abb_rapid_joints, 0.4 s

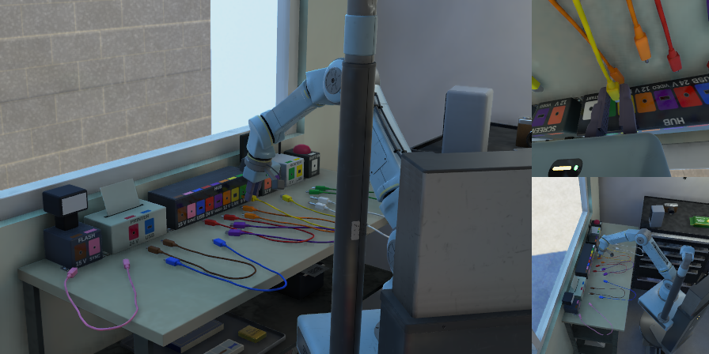R joints -11 43 16 84 -20 46 -26, 645 239 45, 20 18 -96, -66 75 0, 14. Torso joints 403. Base. Camera -1134 526 651, 94 -17 -29, -18 -98 1
MoveAbsJ [-10.9,42.8,15.9,84.4,-20.3,45.8,-25.8], vmax, fine, tool0;
g_MoveTo 14.2;
Set_torso [403.3];
Set_base [0.0,0.0,0.0];

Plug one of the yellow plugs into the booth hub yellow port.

MoveAbsJ [-12.4,44.3,15.5,81.5,-21.1,47.2,-25.8], vmax, fine, tool0;
g_MoveTo 0.0;
Set_base [0.1,-0.1,0.0];
